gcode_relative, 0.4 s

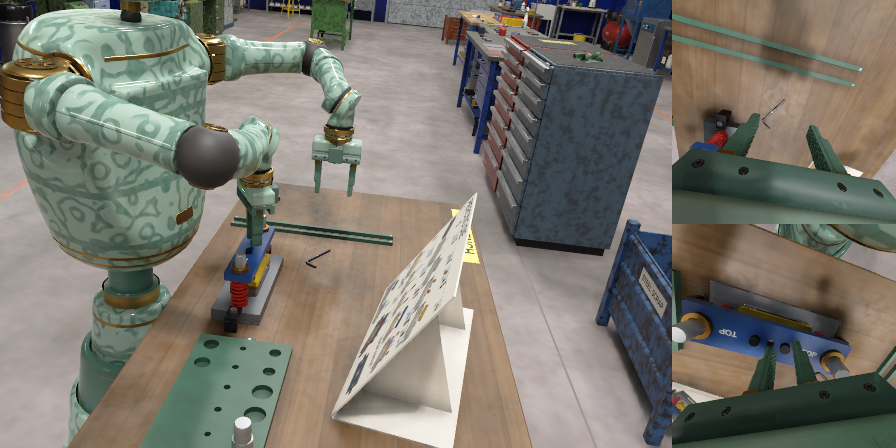R 294 33 119, 0 2 -100, -70 72 1, 23. L 378 273 162, 1 -1 -100, 97 25 0, 66. Base. Camera 786 -957 663, -28 87 -42, 94 34 9

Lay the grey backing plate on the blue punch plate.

T1 G91 G1 X26.1 Y-53.3 Z34.8
T2 G91 G1 X-55.8 Y50.4 Z-21.1 A0.0 B-0.1 C4.9 S62.6
